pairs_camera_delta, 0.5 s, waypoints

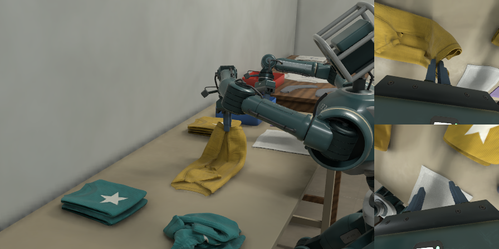R 319 -66 2019, -16 98 -7, -30 2 95, 60. L 153 11 1766, 4 93 37, 43 -35 83, 7. Base. Camera 676, 0 -95 -30

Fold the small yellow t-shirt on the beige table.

R: position x=-19 y=+11 z=-25 rotation rx=-5.7 ry=+13.8 rz=-0.1 | L: position x=-25 y=-8 z=-52 rotation rx=+4.1 ry=+0.7 rz=-2.4 grip=+1 | base forward=+0 left=+0 turn_left=+0.0
